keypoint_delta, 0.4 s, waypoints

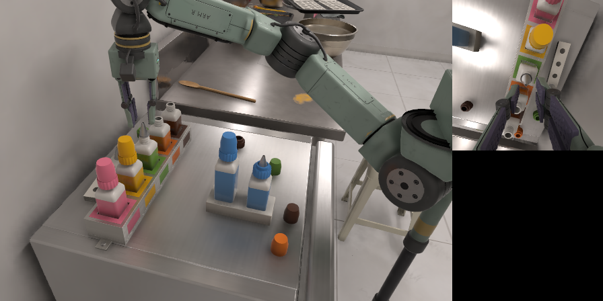R -162 368 626, 0 100 0, -100 0 -4, 27. Base. Camera 538, 3 58 81, 100 -5 0

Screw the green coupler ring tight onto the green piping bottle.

R476511589514500509487501490 B500500500
